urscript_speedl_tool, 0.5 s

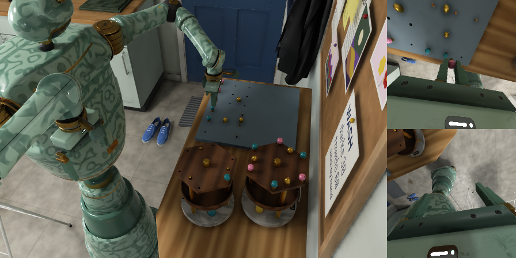R -292 597 503, 0 100 0, -41 0 -91, 110. L 44 860 1009, 1 100 0, -24 1 -97, 16. Base. Camera 1016, -4 71 70, 100 5 0

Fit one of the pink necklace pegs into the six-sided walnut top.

speedl(in_tool([0.000, 0.000, 0.000, 0.00, 0.00, 0.00]), a=5) # right
rq_move(0) # right
speedl(in_tool([0.028, 0.220, -0.098, 0.00, 0.01, 0.17]), a=5) # left
rq_move(254) # left
set_base([0.000, 0.000, 0.000])
